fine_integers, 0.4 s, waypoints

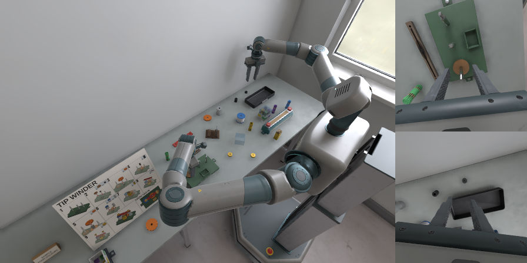R 661 -428 165, -1 0 -100, -50 -87 0, 46. L 502 358 60, 0 0 -100, -97 26 0, 60. Base. Camera 77 724 1077, 44 -45 -77, -72 -69 -1
66085,-42836,16459,-30338,8127,112,4631,50185,35759,5995,-19091,24906,-26,5973,0,0,0

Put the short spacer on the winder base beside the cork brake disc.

69383,-45824,6179,-30333,8121,7,4631,53057,34213,17926,-20930,23432,67,5972,0,-2,-1
